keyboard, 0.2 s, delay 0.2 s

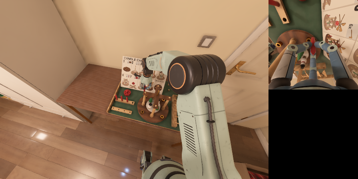R 91 606 467, 0 100 0, 80 0 59, 9, tips 0 -13 146, 11 6 147, -11 6 147. Base. Camera 743, 0 81 59, 100 0 0

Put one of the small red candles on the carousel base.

> d53 r4 s1 e7 x9
